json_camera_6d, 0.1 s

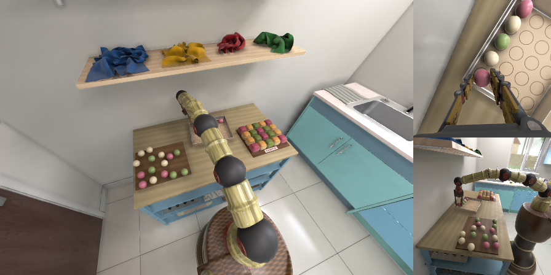R -115 -145 1165, 18 47 86, 72 54 -44, 43. Base. Camera 1742, 0 -63 -77
{"arm": {"position": [-0.115, -0.145, 1.165], "rotation": [0.674, -0.699, 0.240, 0.717, 0.538, -0.444], "gripper": 0.043}, "base": [0.000, 0.000, 0.000]}

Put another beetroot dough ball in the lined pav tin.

{"arm": {"position": [-0.115, -0.142, 1.169], "rotation": [0.675, -0.698, 0.240, 0.716, 0.539, -0.444], "gripper": 0.043}, "base": [0.000, 0.000, 0.000]}
